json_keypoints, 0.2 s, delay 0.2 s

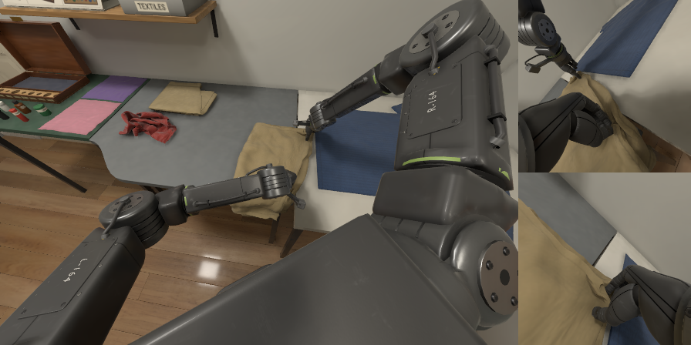R 532 -464 18, 0 0 -100, 80 -60 0, 7, tips 13 25 105, 13 52 106, 5 37 63, -8 34 55, -18 33 50. L 341 -245 16, 0 0 -100, -55 83 0, 0, tips 14 -38 103, 17 -49 104, 7 -45 106, -11 -42 102, -23 -44 92. Base. Head -26 54. Camera 119 -34 535, 52 -25 -81, -44 -90 0
{"right": {"points": [531.8, -464.2, 138.4, 521.3, -456.4, 18.3, 542.7, -472.4, 18.4], "thumb": [13.1, 25.0, 104.7], "index": [13.4, 51.9, 105.9], "middle": [5.2, 36.7, 62.8], "ring": [-8.2, 34.2, 55.2], "little": [-17.8, 32.5, 49.7]}, "left": {"points": [340.8, -244.6, 136.3, 335.7, -236.3, 16.3, 346.8, -253.0, 16.3], "thumb": [14.4, -37.9, 102.5], "index": [17.3, -48.7, 104.0], "middle": [6.9, -45.2, 106.0], "ring": [-10.7, -42.2, 101.8], "little": [-22.7, -44.2, 92.1]}, "base": [0.0, 0.0, 0.000], "head": [-0.451, 0.950]}

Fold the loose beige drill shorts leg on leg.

{"right": {"points": [532.0, -464.4, 138.1, 524.2, -458.6, 18.1, 540.2, -470.6, 18.1], "thumb": [12.9, 33.2, 105.0], "index": [14.5, 40.8, 105.3], "middle": [5.2, 36.8, 62.9], "ring": [-8.3, 34.3, 55.2], "little": [-17.6, 32.5, 49.6]}, "left": {"points": [340.6, -244.4, 133.7, 335.0, -235.7, 13.8, 346.3, -252.6, 13.7], "thumb": [17.5, -64.9, 85.6], "index": [16.6, -35.1, 98.2], "middle": [4.3, -32.7, 99.9], "ring": [-10.7, -42.1, 101.8], "little": [-22.7, -44.3, 92.1]}}
